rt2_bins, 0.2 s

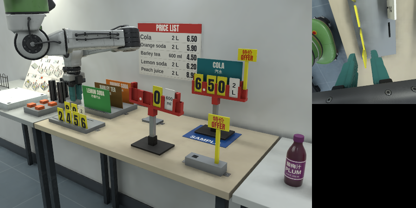R 611 198 985, -1 0 -100, 100 9 -1, 28. Base. Camera -177 -1060 1389, 70 65 -30, 67 -74 -2

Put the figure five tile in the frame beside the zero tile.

0 124 135 100 128 128 128 179 128 128 128
